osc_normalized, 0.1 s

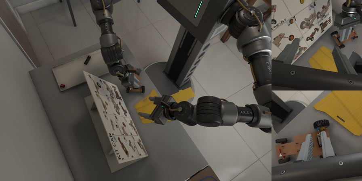R 442 76 64, -43 33 -84, 61 79 0, 19. L 539 252 235, 24 -67 -71, -94 -34 0, 74. Base. Camera 801 436 1032, -31 -31 -90, -79 61 6

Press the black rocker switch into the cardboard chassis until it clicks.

[0.014, -0.065, 0.052, -0.007, -0.004, -0.081, 0.65, 0.000, 0.000, 0.000, 0.000, 0.000, 0.000, -0.34, 0.000, 0.000, 0.000]
